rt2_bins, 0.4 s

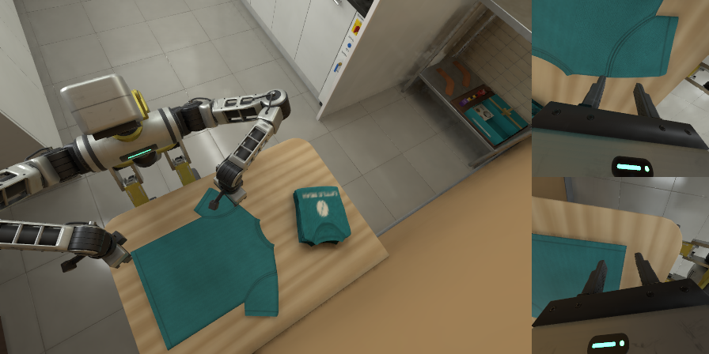R 365 -169 899, 0 0 -100, -93 -36 0, 50. L 352 209 878, 0 2 -100, -97 -26 0, 50. Base. Camera 631 68 1768, -30 30 -91, 49 86 12

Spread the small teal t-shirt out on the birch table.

0 131 134 99 127 128 87 162 105 97 109 126 128 161 162 128 128 128
